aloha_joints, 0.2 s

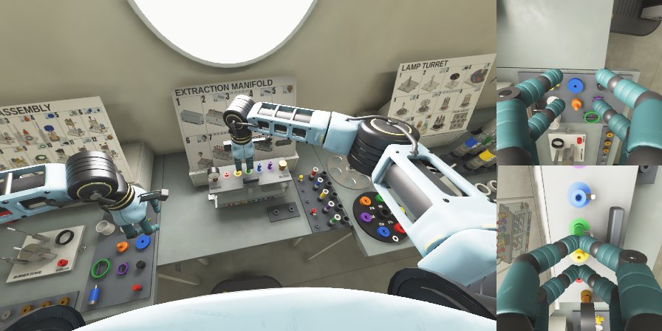R joints 75 14 -89 76 -104 85 57, 498 -21 185, 0 -1 -100, -99 -11 0, 0, tips 19 -6 130, 19 6 130, -19 4 130, -19 -5 130. L joints 105 75 -124 139 -102 75 -108, 318 244 219, 0 0 -100, -99 -12 0, 32, tips 19 24 131, 19 -24 131, -19 -24 131, -19 23 131. Torso joints 827. Base. Head -5 55. Camera 125 -4 716, 57 -5 -82, -9 -100 0
[1.840, 1.313, -2.158, 2.430, -1.780, 1.304, -1.892, 0.29, 0.019, 0.024, 0.131, 0.019, -0.024, 0.131, -0.019, -0.024, 0.131, -0.019, 0.023, 0.131, 1.301, 0.244, -1.545, 1.329, -1.822, 1.480, 0.987, 0.00, 0.019, -0.006, 0.130, 0.019, 0.006, 0.130, -0.019, 0.004, 0.130, -0.019, -0.005, 0.130, 0.827, 0.000, 0.000, 0.000, -0.089, 0.961]

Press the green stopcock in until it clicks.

[1.842, 1.318, -2.158, 2.441, -1.784, 1.307, -1.886, 0.28, 0.019, 0.024, 0.131, 0.019, -0.024, 0.131, -0.019, -0.023, 0.131, -0.019, 0.024, 0.131, 1.331, 0.341, -1.512, 1.429, -1.788, 1.513, 0.989, 0.26, 0.019, -0.024, 0.131, 0.019, 0.024, 0.132, -0.019, 0.024, 0.131, -0.019, -0.023, 0.131, 0.827, 0.000, 0.000, 0.000, -0.092, 0.960]
